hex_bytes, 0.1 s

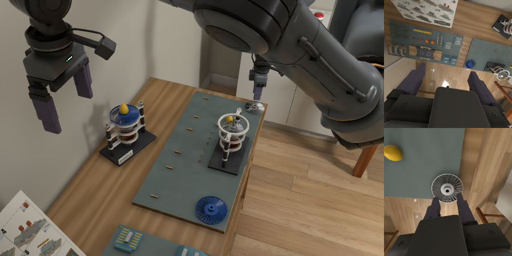R 310 946 1252, 0 100 0, 8 0 100, 38. L -210 417 499, 0 100 0, 32 0 95, 94. Base. Camera 1042, 2 68 73, 100 -3 0

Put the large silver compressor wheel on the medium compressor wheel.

7FD7FB851800800800998800800800800800800000800800800
